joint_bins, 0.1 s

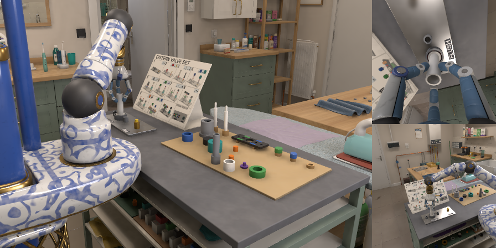R joints -39 51 33 67 -27 69 -59, 383 488 105, 1 0 -100, -65 76 0, 22, tips 0 -19 146, 16 9 146, -16 9 146. Torso joints 585. Base. Camera -250 -947 503, 54 78 -32, 82 -57 0

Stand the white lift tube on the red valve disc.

128 128 128 128 128 128 128 39 128 125 129 131 130 129 125 130 129 128 128 128 128
